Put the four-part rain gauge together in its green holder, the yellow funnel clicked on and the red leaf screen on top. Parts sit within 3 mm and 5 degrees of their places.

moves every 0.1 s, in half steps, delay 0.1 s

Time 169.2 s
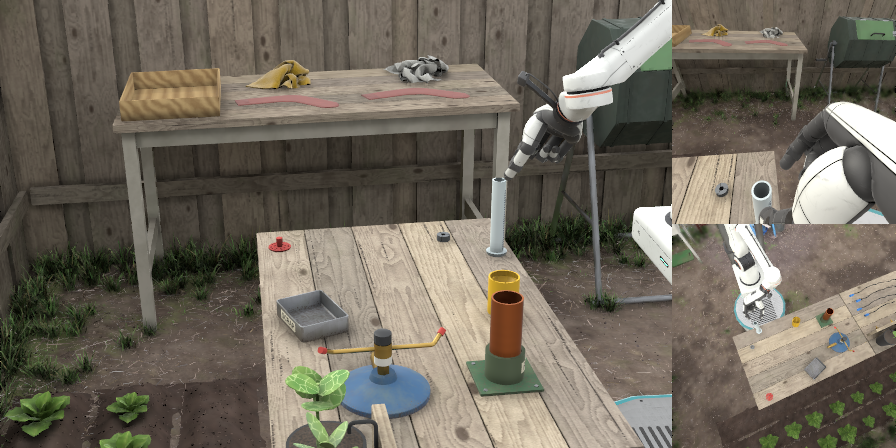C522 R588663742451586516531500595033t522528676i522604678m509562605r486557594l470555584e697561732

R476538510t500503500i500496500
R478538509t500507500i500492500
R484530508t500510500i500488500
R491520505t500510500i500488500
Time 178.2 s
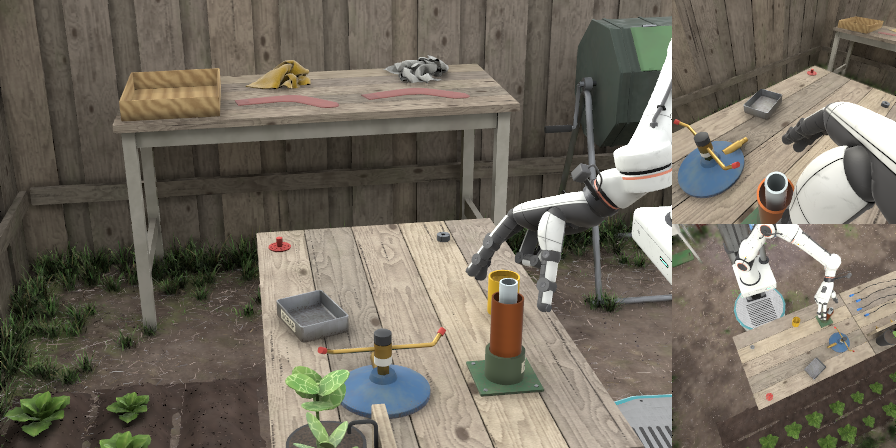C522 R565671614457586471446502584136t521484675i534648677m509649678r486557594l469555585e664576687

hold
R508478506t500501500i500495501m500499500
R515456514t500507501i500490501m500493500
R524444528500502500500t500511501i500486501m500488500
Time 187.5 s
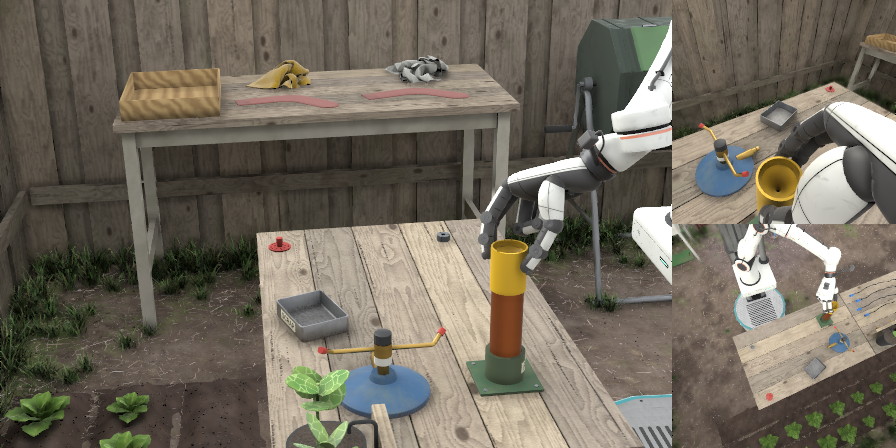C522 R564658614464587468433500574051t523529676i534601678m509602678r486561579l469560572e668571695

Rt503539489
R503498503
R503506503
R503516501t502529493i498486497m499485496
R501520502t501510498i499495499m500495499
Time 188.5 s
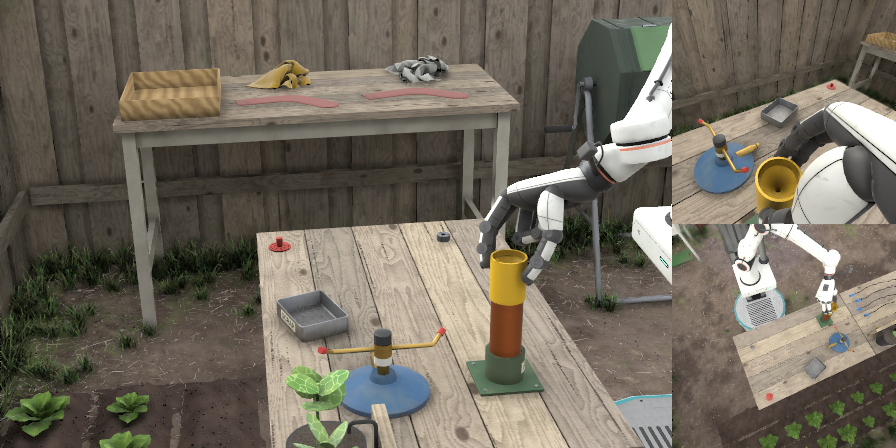C522 R564662613463587468433500574057t523526677i535604678m509604678r486561579l469560572e667572693

Rt499490500i499510500m500511500
Ri499510500m500510500r500497508l501497507
Rt499496500i499506500r500498505l501498504
R504490505r500496506l501498508
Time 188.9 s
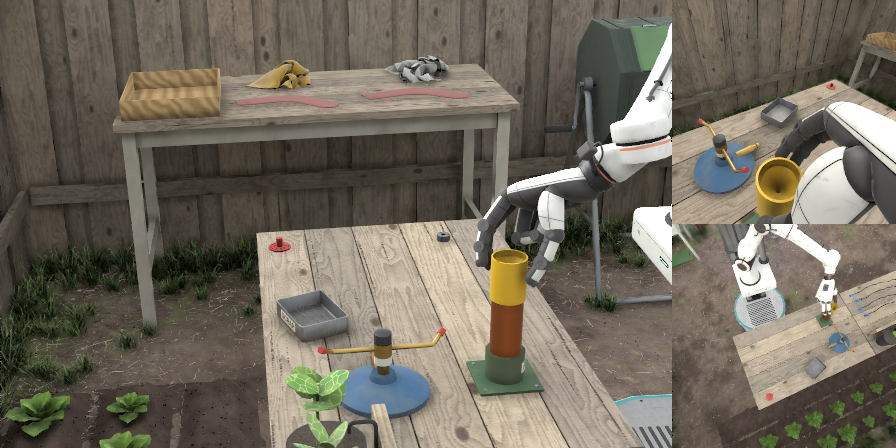C522 R564662613463587468433500574076t522517677i534614678m509615678r486559585l469557577e667572693

R509476508r500497505
R512456511l501499506
R515440514r500500503
R518432515r500501502
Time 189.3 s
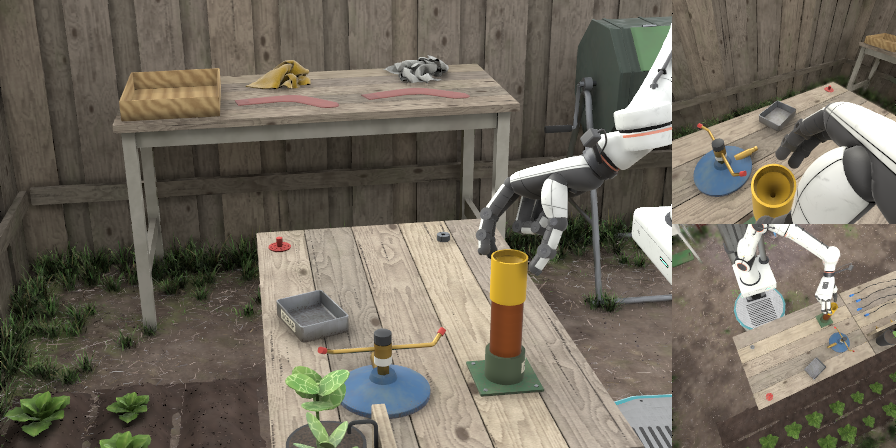C522 R566655615463587467433500574077t521517677i534615678m509616678r486555591l470555584e669571696

R518436515r500501502
R515448512
R509462509r500501501
R506478504
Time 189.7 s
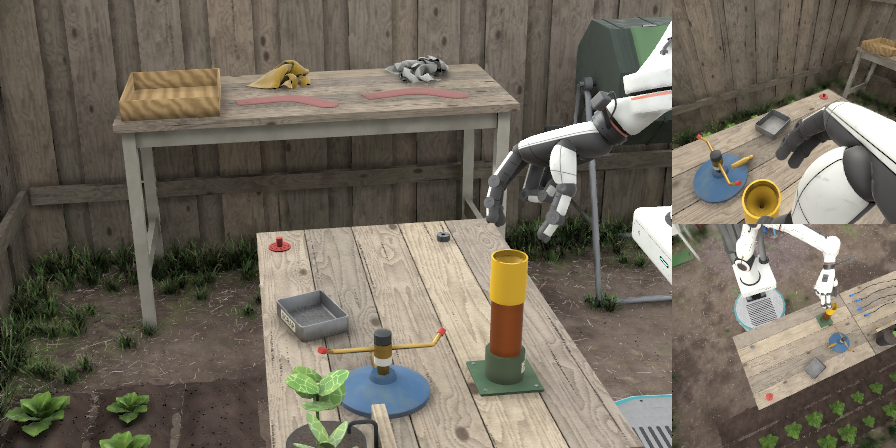C522 R569643618463587468433500574077t521517677i534615678m509616678r486556593l470555585e673567701

hold
hold
hold
R501498504
Rt500499500i500502500m500498499
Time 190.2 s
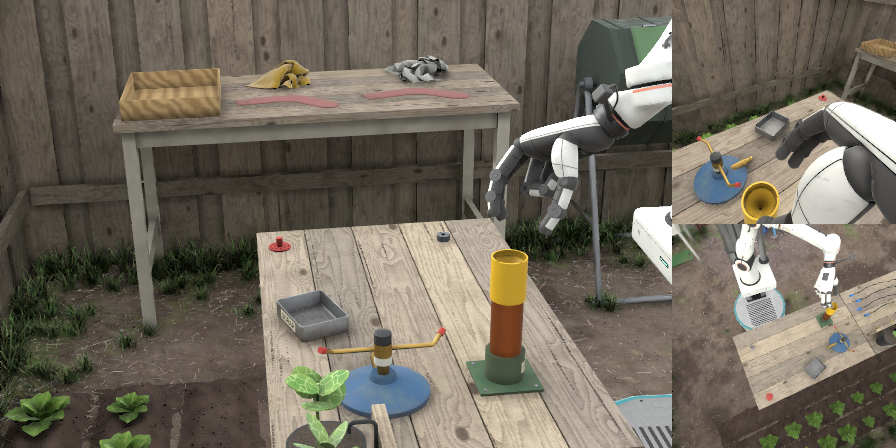C522 R569641618463587468433500575077t521517677i534615678m509616678r486557593l470555585e673567702

Rt500491501i497511501m499480491
Rt500479501i493523501m498462471
Rt500472499i492528498m499455446
Rt500477497i491521496m501467446
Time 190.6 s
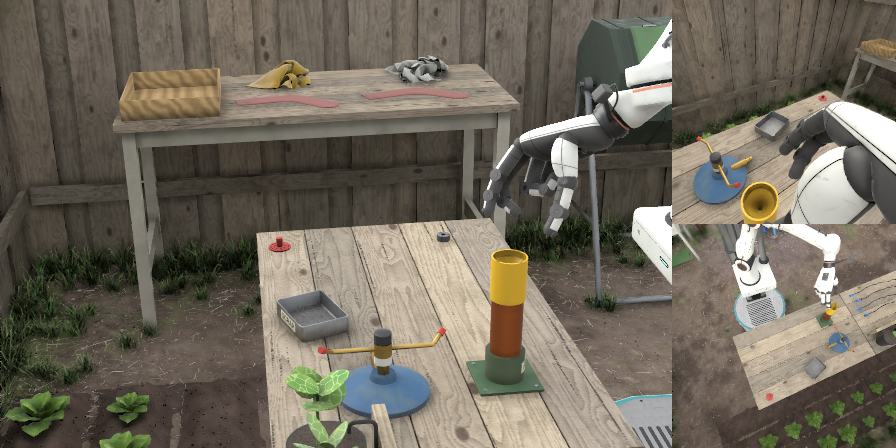C522 R569641618463587468433500575085t521502678i529633680m507584658r486557593l470555585e673567702

Ri494510497m502486461
hold
Rt500498500m501500492
hold
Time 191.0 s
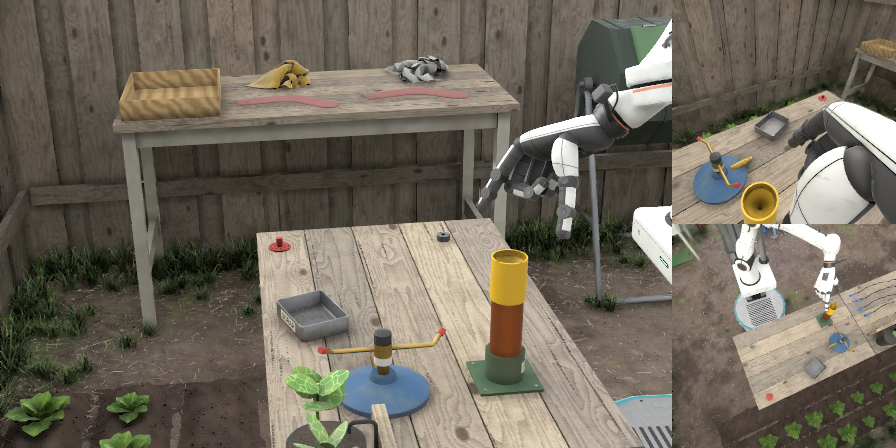C522 R569641618463587468433500575099t521485675i521648676m509562608r486557593l470555585e673567702

Rm500500498
hold
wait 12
R489502518t500508501i500490502
R475506540501502502500t500513501i500484502
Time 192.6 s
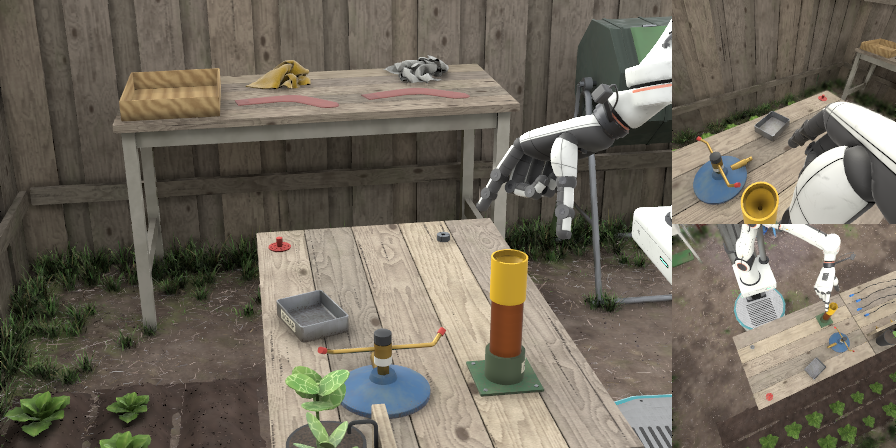C522 R569641618463587468433500574099t521484675i521648676m509562606r486557593l470555585e673567703

R462512563499506503500t500515501i500483501
R452514577499508503500t500513500i500487500
R446518585499510503500t500513500i500488500
R443520589499510503500t500513500i500487500
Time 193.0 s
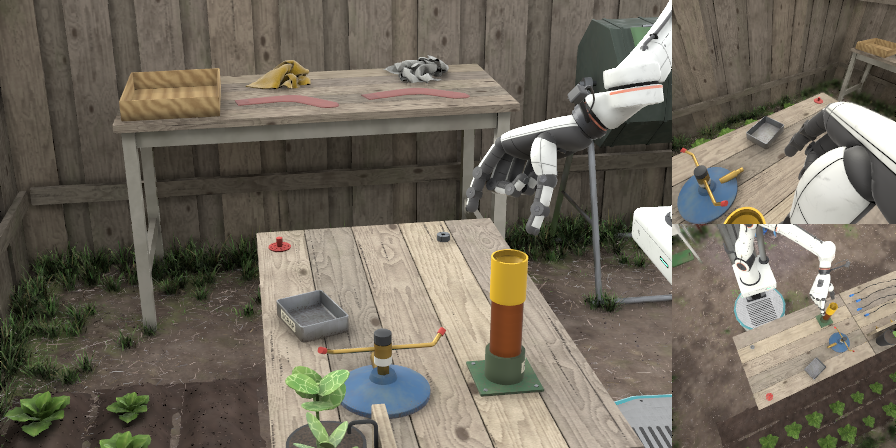C522 R561644630461587469436499577073t521501677i521629678m509562606r486557593l470555585e673566706

R444520590499510503500t500513500i500487500
R444520590499510503500t500512500i500488500
R444522590499510504500t500510500i500488500
R445524588499510504500t500510500i500488500
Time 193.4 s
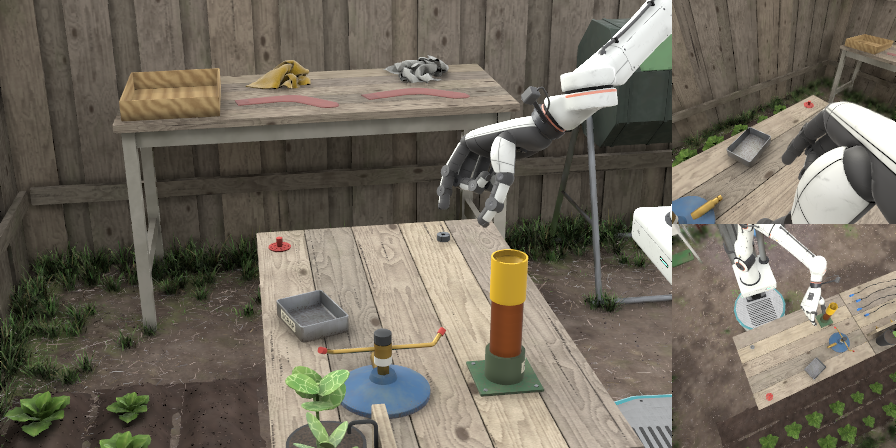C522 R547649649459586470441500581049t521517677i521613678m509562606r486557593l470555585e670565710

R445524588499510504500t500510500i500488500
R443524589499510504500t500510500i500495500
R443528589501510502500t500510500i500496500
R445530588501512502500t501509499i501489498m500500498r499500499l500500499
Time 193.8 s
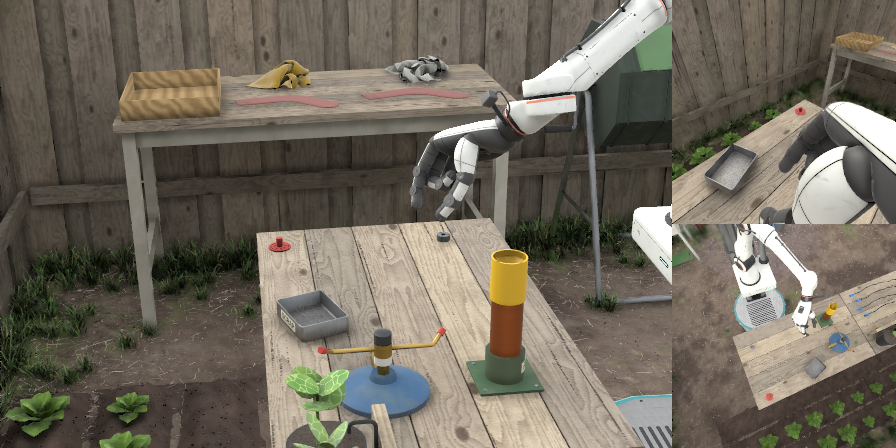C522 R534655667455585472446499584030t521529677i522599678m509562605r486557593l470555585e665566713

R445528588499512504500t500499500i500498500m499500500r499500501l500501500
R445530588499510504500t500501500i500498500m500500501r500500501l501500500
R445530588499510504500t501517496i501486496m500500498r500501498l500500498
R442532587499510504500t500501500i499502500m500500501r500501500l500499500
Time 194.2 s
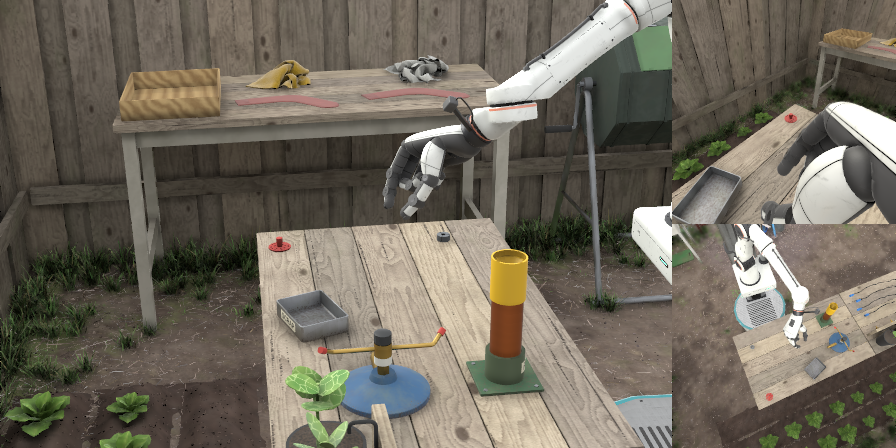C522 R521662686452584475453500588023t522534676i522595678m509562605r486557594l470556585e657569714

R444532586499510504500t500498501m500500501r500500501
R444534586501510504500t499491502l501500501
R444536586501510504500
R446536585499510504500
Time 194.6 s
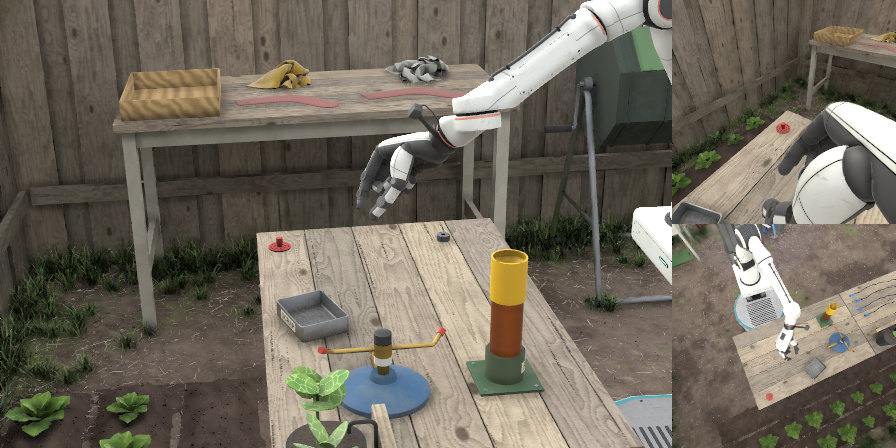C522 R508669704449583477459500591021t522537676i522596678m509562606r486557594l470555585e647573717

R446536585499510504500
R446538583499510504500
R446540583499510504500
R446542585499510504500
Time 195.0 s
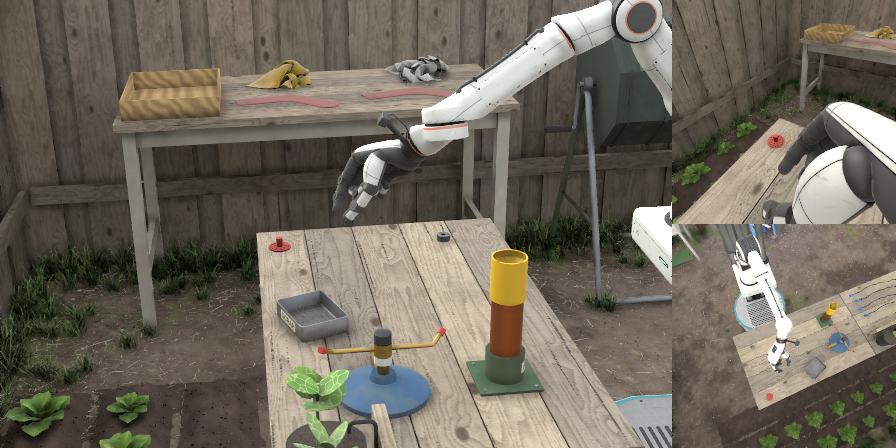C522 R495678722447582480464500593022t521536676i521597678m509562606r486557594l470555584e636581721

R445540582499510504500
R445542582501510504500
R445544582501510504500
R447544581499510504500
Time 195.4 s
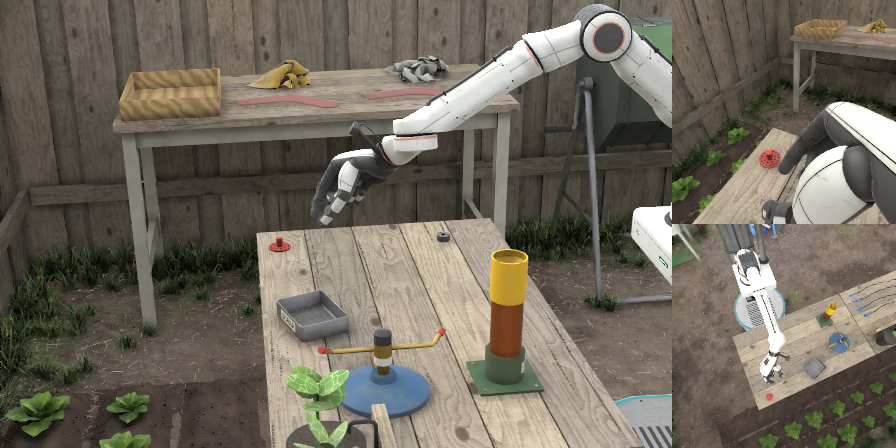C522 R482687740444581483471500596022t521536676i521597678m509562606r486557594l470555584e624591726

R449540576499510504500
R454538570501508504500
R465528552501506504500
R478518535
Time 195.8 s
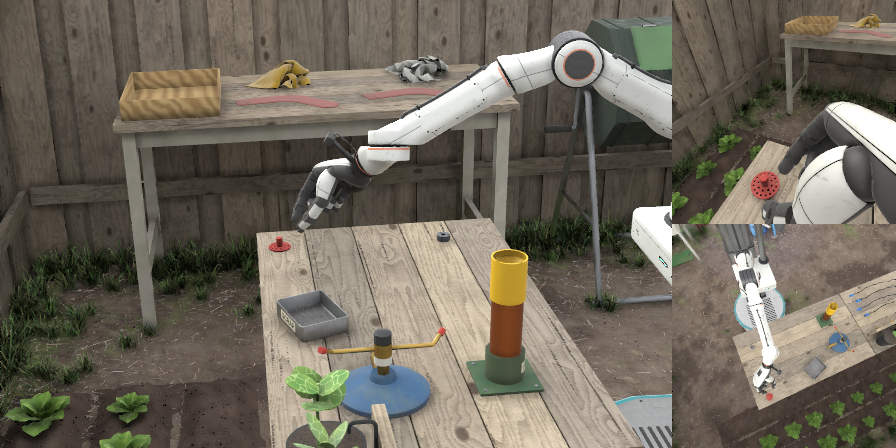C522 R471697757442580485476501597022t521536676i521597678m509562606r486557594l470555584e614606732

R488506515
R497500503501502502500
hold
R502496499
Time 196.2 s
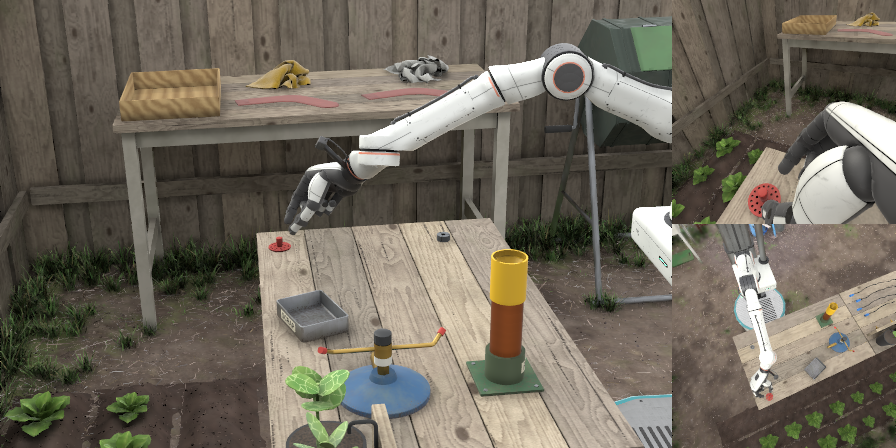C522 R467700762441580486478501598022t521536676i521597678m509562606r486557594l470555584e611611734

hold
hold
R502498499
R501498497
hold
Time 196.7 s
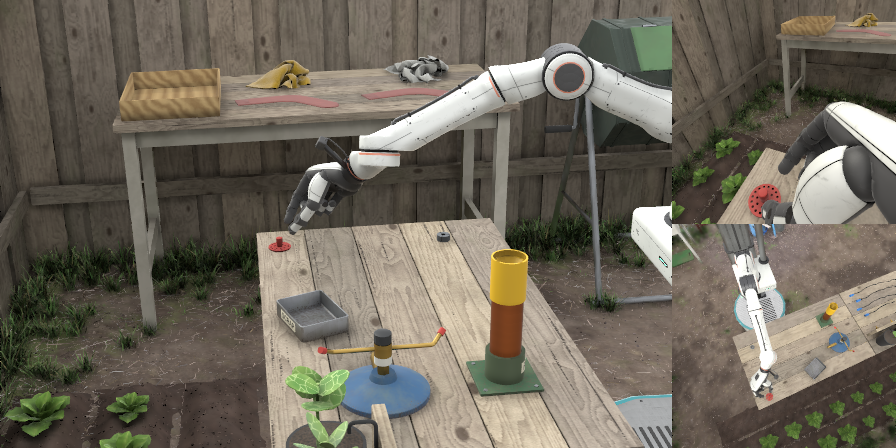C522 R467700762441580487478500598022t521536676i521597678m509562606r486557594l470555584e611611734

hold
hold
R494508500t500505500i500496500
R485520499
R480532496502502499500t500505500i500496500
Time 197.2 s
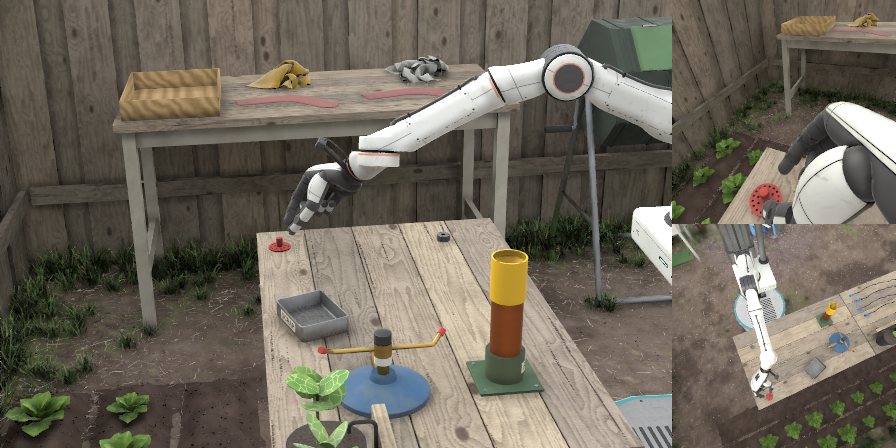C522 R466700761441580487478500598021t521537676i522596678m509562606r486557594l470555584e611612734

R478532497t500504500i500496500
R482526496t500503500i500496500
R487516498t500503500i500496500
R496506499t500503500i500496500
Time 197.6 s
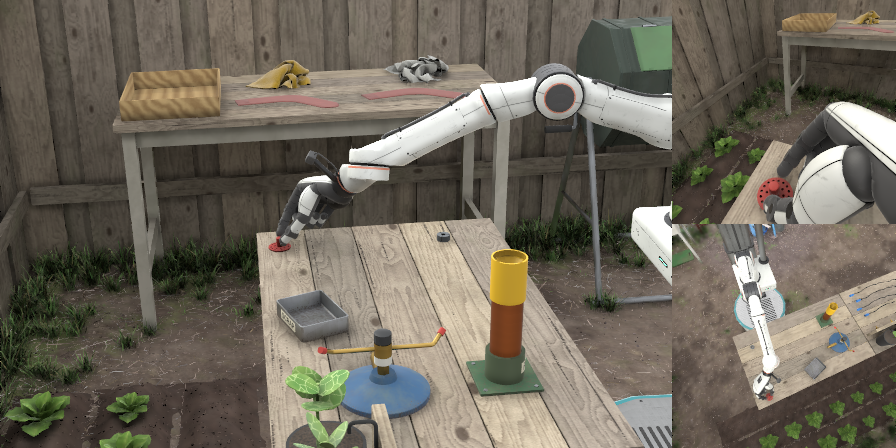C522 R462707761441580488479500598012t522543676i522591678m509562606r486557594l470555584e607622733

R500502500501500502500t500503500i500496500
Rt499504500i500495500
Ri500495500
Rt500504500i501495500
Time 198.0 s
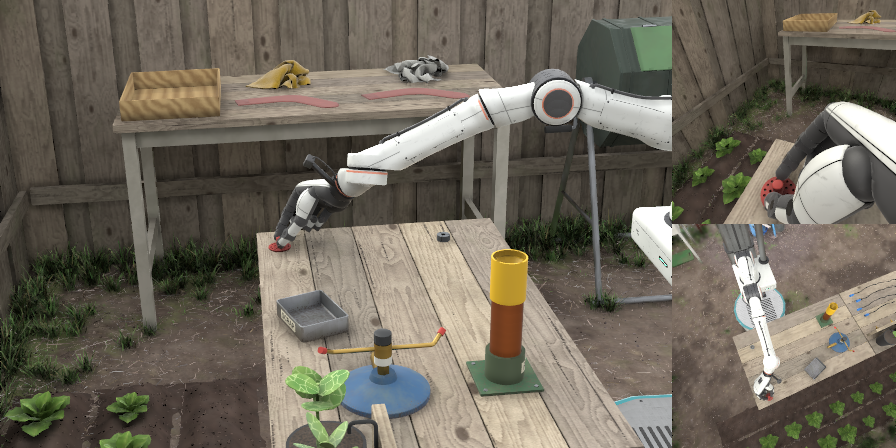C522 R460709760441580488479499598006t522546676i522586678m509562606r486557594l470555584e606624733

Rt500504500i500495500
Rt500504500i500496500
Rt500502499i500497499m500500499r500500499
Rt501507498i501493497m500500496r500501496l500501497
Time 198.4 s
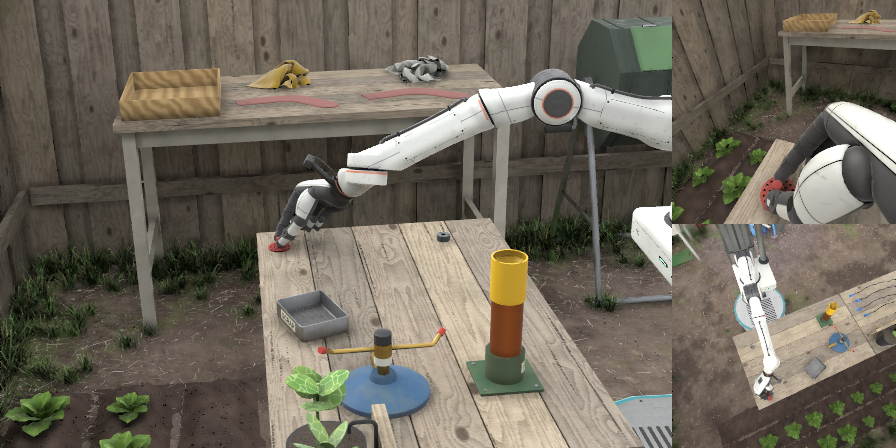C522 R460708760441580488479499598001t521549677i522582679m509562606r486557594l470555584e606623733

Rt501511496i502488495m500499495r500500496l501500496
R502494499t501512496i502489496m500500495r500500496l501501496
R502474499t501512496m500500495r500500496l501501496
R505452496i502489497m500500495r500500496
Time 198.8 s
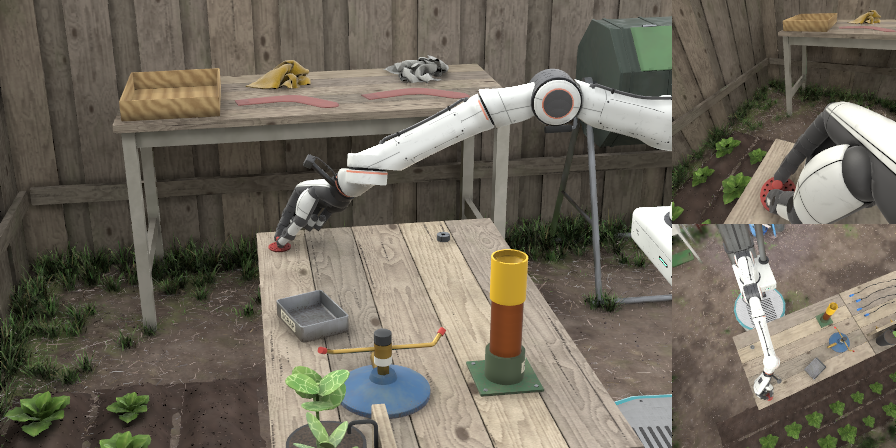C522 R460708760441580488479499598000t521550676i523580678m509561601r486557590l470556581e606623733

R517436482500498500500m500500496r500501496l500501497
R530436463500496500500m500500496r500501496l500501497
R543442439500494500500m500500496r499501496l500501497
R554456423499492498500
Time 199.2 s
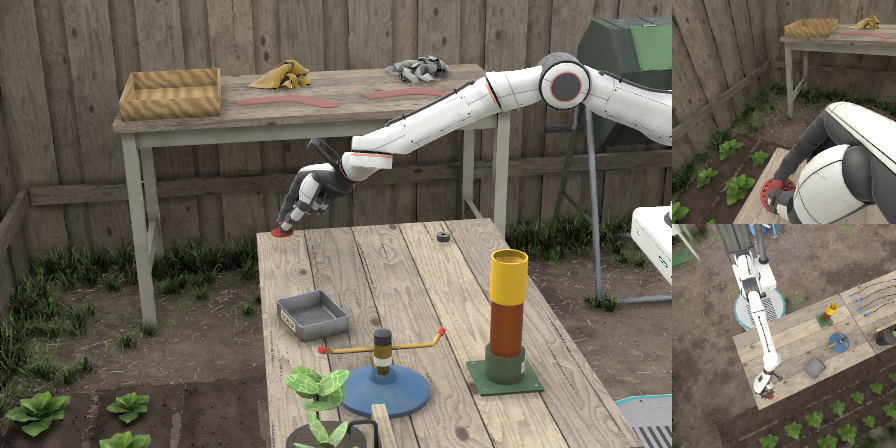C522 R463697756440579487478499598000t521550676i523581678m509562596r486558585l470558577e610613731

R560462415499490498500t502511497m500500496r499501496l500501497
R561462412499490498500
R561462412499490498500m500501497r500502498l500501498
R561464412499490498500
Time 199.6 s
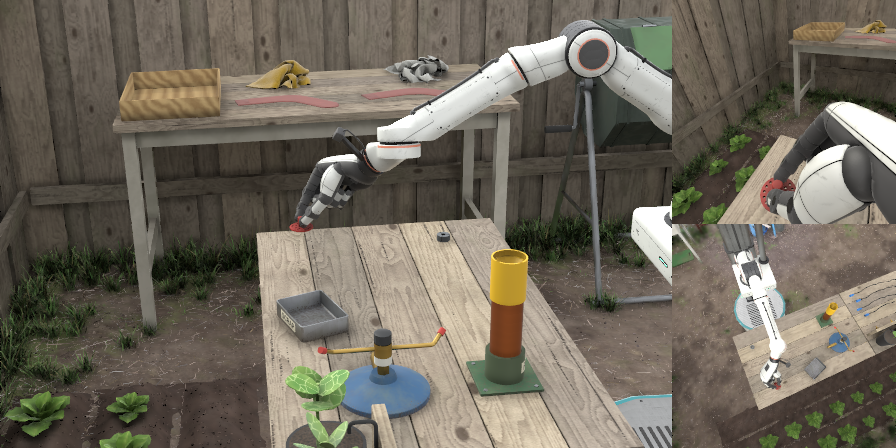C522 R476687739441579483472499596000t521550676i523581678m509562591r486559581l469559573e621596725

R560464415499490498500m500502499r500502499
R560464415499490498500
R561464412499490498500
R561464412499490498500
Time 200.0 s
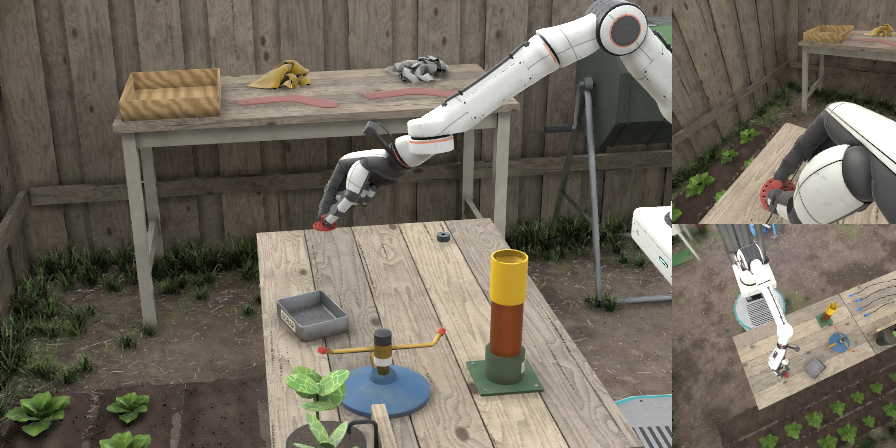C522 R489680720442579480466499594001t521550676i523581678m509564589r486561580l469559572e632584719

R560464415499490498500
R559462413499490498500
R559462413499490498500
R559462413499490498500
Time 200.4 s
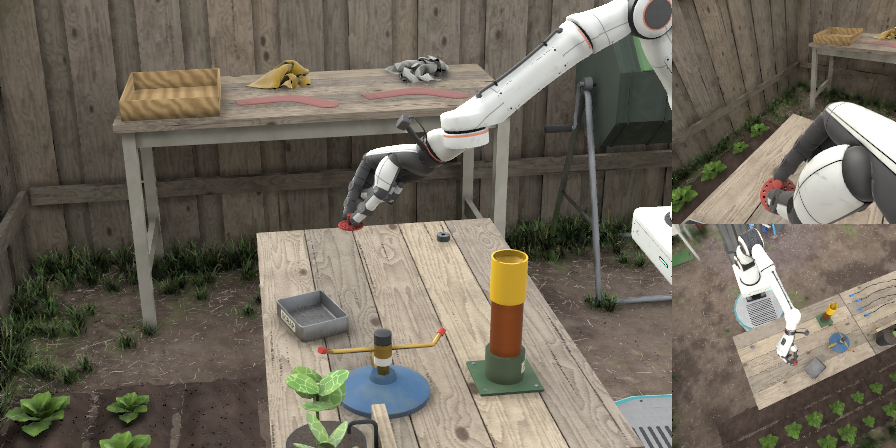C522 R503672701444579476460498591001t521550676i523581678m509564589r486561580l469559572e643576715

R560462415499490498500
R560464415497490499500
R561464412497490499500
R560462415499490498500
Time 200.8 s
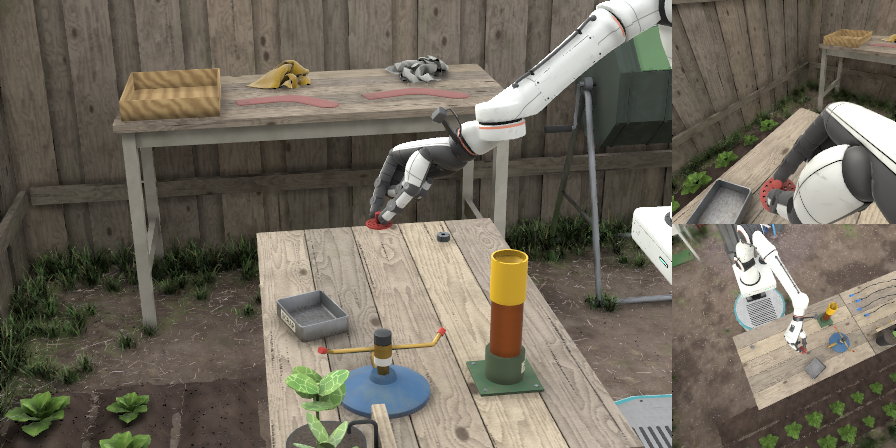C522 R516664682445579473453499589001t521550676i523581678m509564589r486561580l469559572e654571712

R559462413499490498500
R559462413499490498500
R559462413499488498500
R558462415499488498500
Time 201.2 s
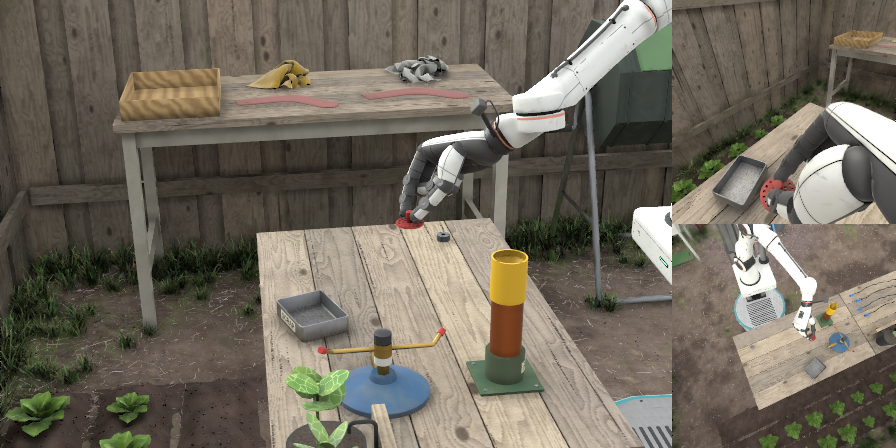C522 R530656663447579469448499585001t521550676i523581678m509564589r486561580l469559572e663568710

R559462413499490498500
R559464413499490498500
R559462413497490499500
R561464412498490501500
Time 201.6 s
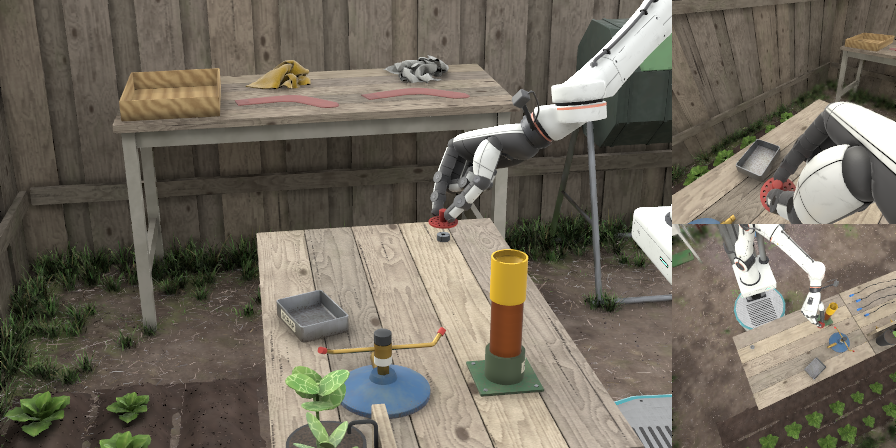C522 R543648645450580466442498582001t521550676i523581678m509564589r486561580l469559572e669566709

R559470413500488500500
R559478413499488498500
R555492418497490499500
R549506427499492498500
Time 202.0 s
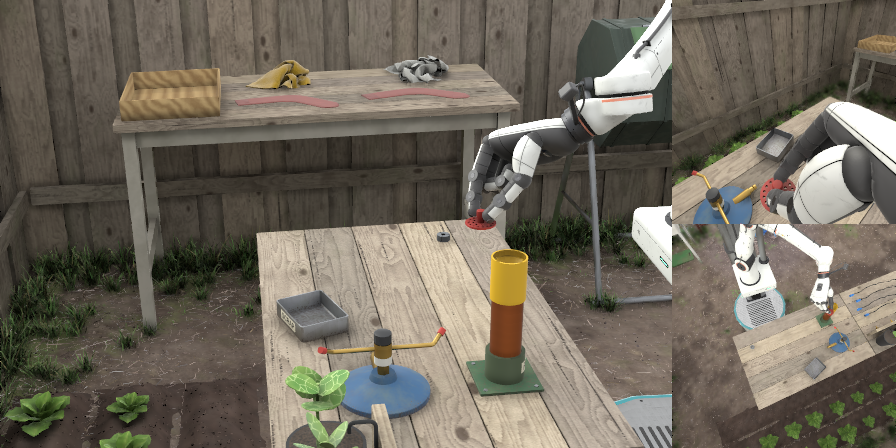C522 R556642626453580463437499577001t521550676i523581678m509564589r486561580l469559572e672566705

R533520453500494500500t503511497
R518526477
R506520494
R502506499497498499500
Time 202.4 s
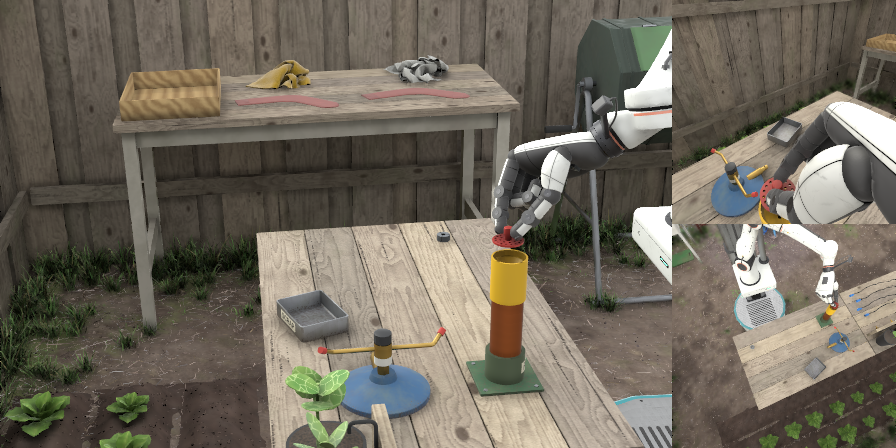C522 R564645614454580461434498575001t522550676i523581678m509564589r486561580l469559572e672568701

hold
hold
hold
hold
R501498504
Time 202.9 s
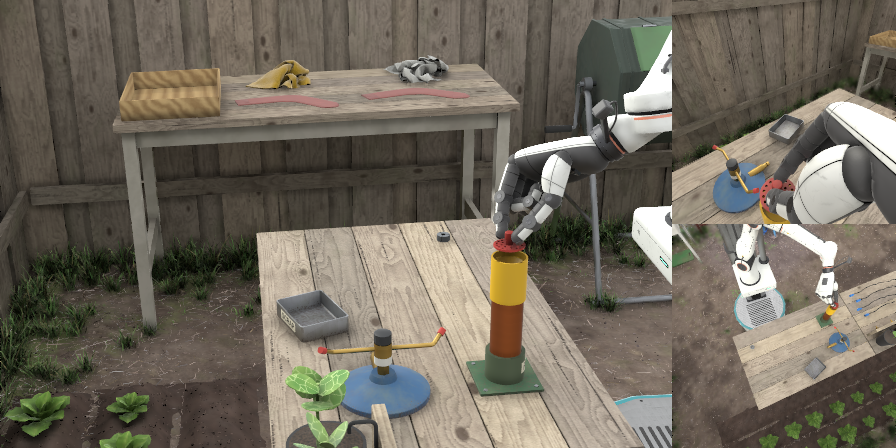C522 R564646614455580460433499574001t522550676i523581678m509564589r486561580l469559572e672568701

hold
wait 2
R501506504502500499500
R503516503
R503522501
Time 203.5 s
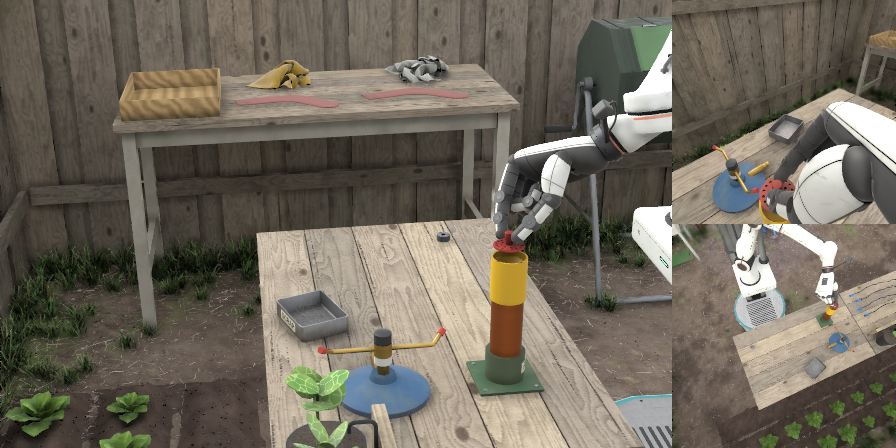C522 R564647614455580460433499574001t522550676i523581678m509564589r486561580l469559572e672568701

R503522501t501508498i501491497
R503520501t500503499i500497499
R503516501t500499500i500501500
R501508502t500499500i500501500
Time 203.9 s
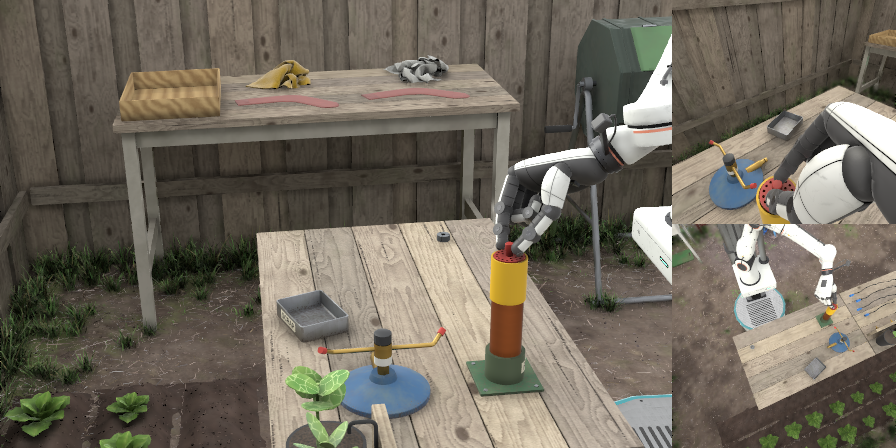C522 R565652614455580461433499574002t522550676i523581678m509564589r486561580l469559572e672568699

Rt500498500i500502500
Ri500503500
Rt500496500i499504500
Rt500497500i499504500m500499502r500499501l500499501
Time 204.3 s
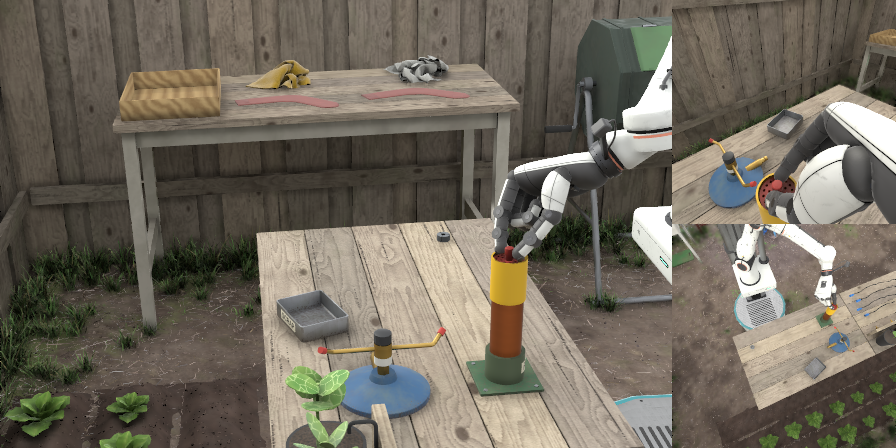C522 R565653614455580461433499574005t522547676i523583678m509564589r486561580l469559572e671569699

Rt500499500i499504500m500497505r500499502l501498505
Rm500496508r500497509l500498504
R503488503m499499509r500498506l501498508
R503472503r500499504l500500505
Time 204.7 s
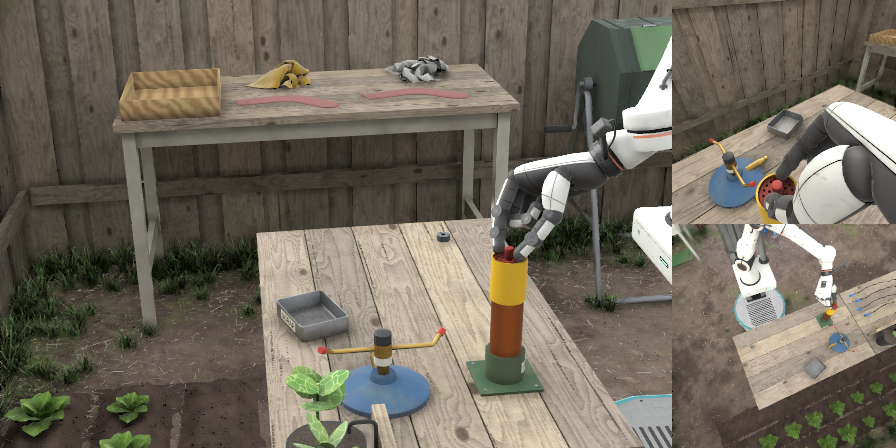C522 R565653614455580461433499574008t521545676i522588678m510561594r486559583l469557576e671569699

R509452508t500494501i499505500m500501506r500500503l500500504
R521436518t500488501i499510500m500500503l500500502
R532424527t500484500i499515500m500500503r500500503l501500502
R538418532t500482500i500517500m500500503r500500503l501500502
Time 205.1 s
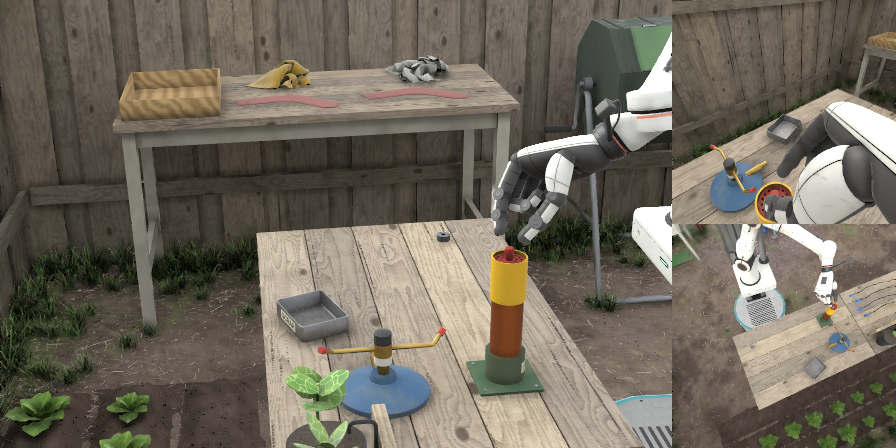C522 R567644616455580461433499574016t521540677i522593678m509561603r486558589l469557582e674566703

R538420532t500482500i500518500r500500503l501499502
R535426530t500482500i500518500r500500503
R527442525t500487500
R518460517r500500501
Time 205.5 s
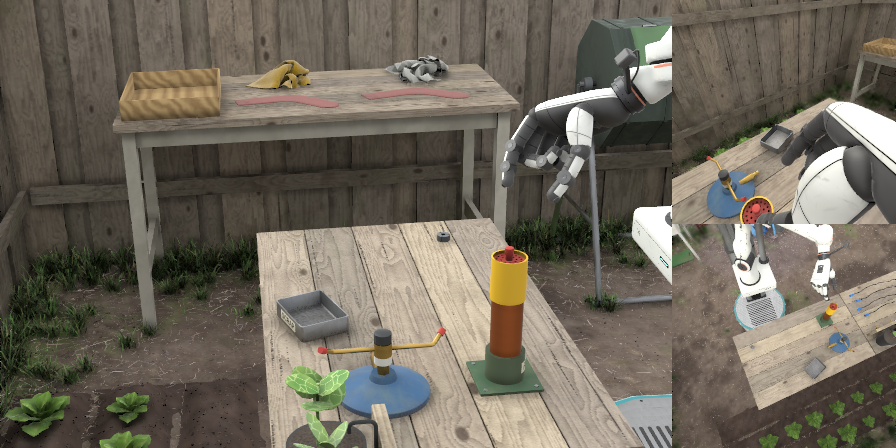C522 R574627623455580460433499574049t521518677i521616678m509561605r486557593l470556584e681563714

R512476511
hold
R501496504
hold
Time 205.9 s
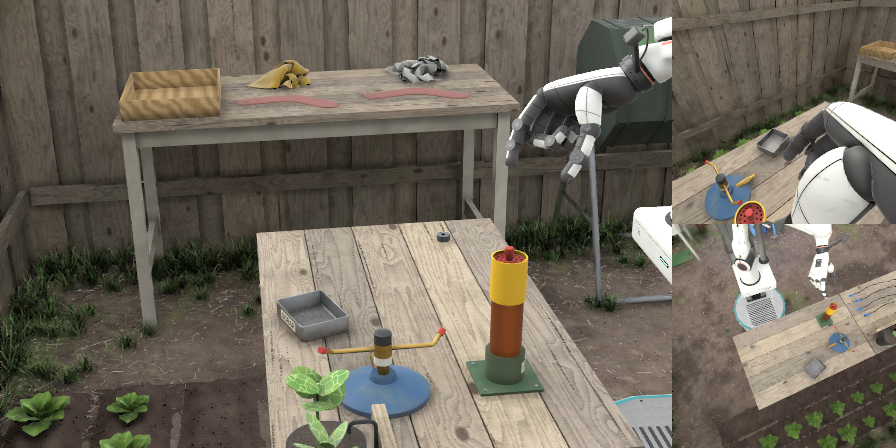C522 R577621625455580461433499574060t521510677i521622678m509561605r486557593l470556584e684562717

hold
hold
hold
hold
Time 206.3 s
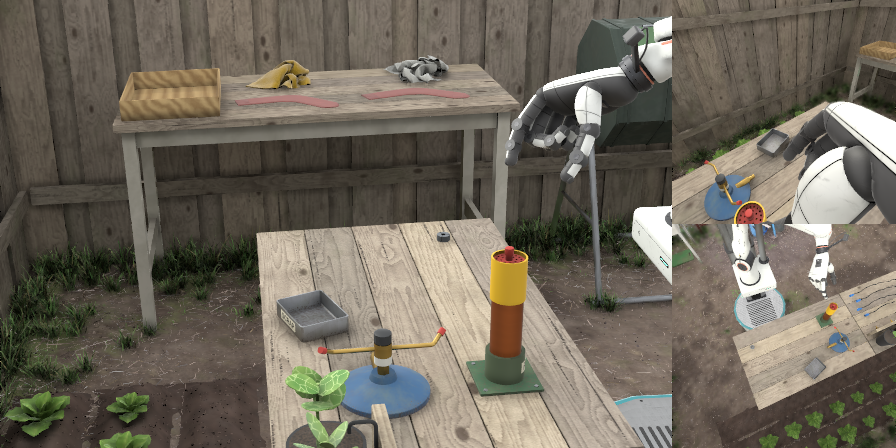C522 R577621625455580461433499574060t521510677i521622678m509561605r486557593l470556584e684562717

hold
hold
hold
hold
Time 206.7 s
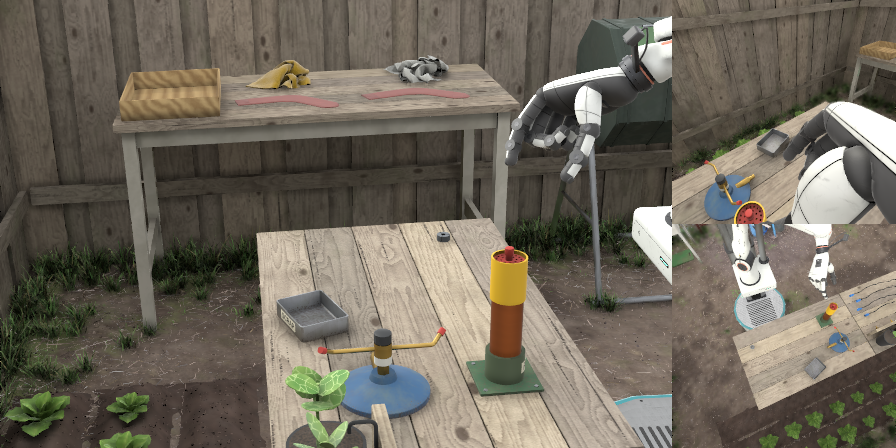C522 R577621625455580461433499574060t521510677i521622678m509561605r486557593l470556584e684562717

done
